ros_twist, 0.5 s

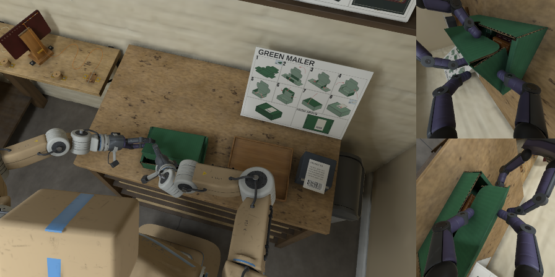R 406 74 970, 52 48 -70, 52 48 71, 43, tips 0 -30 147, 0 29 146. L 441 130 966, 41 -78 -48, -3 51 -86, 49, tips 0 30 145, 0 -35 147. Base. Camera 62 -215 2073, 38 11 -92, 28 -96 0

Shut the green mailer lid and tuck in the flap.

right_twist: {linear: {x: 0.001, y: -0.001, z: -0.005}, angular: {x: -0.04, y: 0.06, z: 0.00}}
right_gripper: {position: 0.027}
right_thumb: {thumb_x: 0.000, thumb_y: 0.006, thumb_z: -0.002}
right_index: {index_x: 0.000, index_y: -0.011, index_z: -0.004}
left_twist: {linear: {x: 0.000, y: 0.000, z: 0.000}, angular: {x: 0.00, y: 0.00, z: 0.00}}
left_gripper: {position: 0.075}
left_thumb: {thumb_x: 0.000, thumb_y: 0.011, thumb_z: 0.000}
left_index: {index_x: 0.000, index_y: 0.000, index_z: 0.000}
cmd_vel: {linear: {x: 0.000, y: 0.000}, angular: {z: 0.000}}
